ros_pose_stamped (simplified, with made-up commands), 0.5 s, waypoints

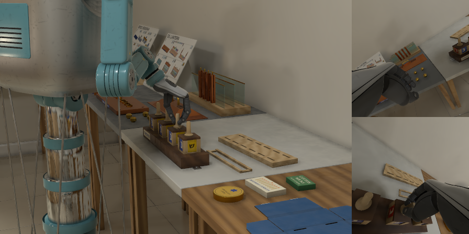R 259 -246 112, 0 -2 -100, 50 -87 2, 4, tips 16 37 124, 21 56 125, 4 55 125. L 338 285 217, 0 -15 -99, -94 34 -5, 12, tips 15 -33 124, 21 -60 126, 4 -61 125. Base. Camera -1142 -1380 553, 75 61 -23, 63 -78 -3
right_pose: {position: {x: 0.2593, y: -0.2457, z: 0.1120}, orientation: {x: 0.966, y: 0.258, z: -0.002, w: 0.010}}
right_gripper: {position: 0.0035}
right_thumb: {thumb_x: 0.0157, thumb_y: 0.0368, thumb_z: 0.1237}
right_index: {index_x: 0.0210, index_y: 0.0556, index_z: 0.1248}
right_middle: {middle_x: 0.0036, middle_y: 0.0550, middle_z: 0.1253}
left_pose: {position: {x: 0.3377, y: 0.2849, z: 0.2174}, orientation: {x: 0.570, y: -0.818, z: 0.063, w: 0.043}}
left_gripper: {position: 0.0123}
left_thumb: {thumb_x: 0.0152, thumb_y: -0.0332, thumb_z: 0.1242}
left_index: {index_x: 0.0213, index_y: -0.0604, index_z: 0.1256}
left_middle: {middle_x: 0.0044, middle_y: -0.0606, middle_z: 0.1250}
base: {forward: 0.0000, left: 0.0000, turn_left: 0.000}

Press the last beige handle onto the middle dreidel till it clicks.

right_pose: {position: {x: 0.2595, y: -0.2457, z: 0.1026}, orientation: {x: 0.966, y: 0.258, z: -0.003, w: 0.010}}
right_gripper: {position: 0.0000}
right_thumb: {thumb_x: 0.0156, thumb_y: 0.0481, thumb_z: 0.1202}
right_index: {index_x: 0.0200, index_y: 0.0488, index_z: 0.1222}
right_middle: {middle_x: 0.0046, middle_y: 0.0487, middle_z: 0.1226}
left_pose: {position: {x: 0.3376, y: 0.2848, z: 0.2175}, orientation: {x: 0.568, y: -0.820, z: 0.063, w: 0.042}}
left_gripper: {position: 0.0119}
left_thumb: {thumb_x: 0.0153, thumb_y: -0.0327, thumb_z: 0.1242}
left_index: {index_x: 0.0213, index_y: -0.0611, index_z: 0.1256}
left_middle: {middle_x: 0.0035, middle_y: -0.0598, middle_z: 0.1250}
